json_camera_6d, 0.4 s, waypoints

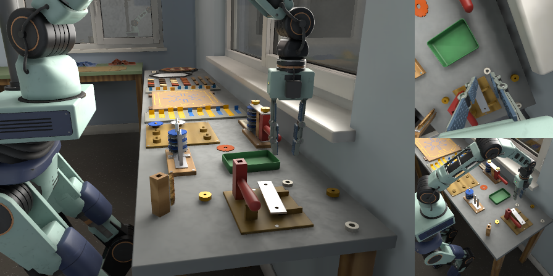R 188 18 824, 1 94 33, 100 1 -5, 36. Base. Camera 384, -1 -95 -33
{"arm": {"position": [0.188, 0.018, 0.824], "rotation": [0.045, -0.330, 0.943, 0.999, 0.008, -0.045], "gripper": 0.036}, "base": [0.000, 0.000, 0.000]}

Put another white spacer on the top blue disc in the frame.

{"arm": {"position": [0.200, 0.094, 0.846], "rotation": [0.096, -0.326, 0.941, 0.995, 0.015, -0.096], "gripper": 0.036}, "base": [0.000, 0.000, 0.000]}
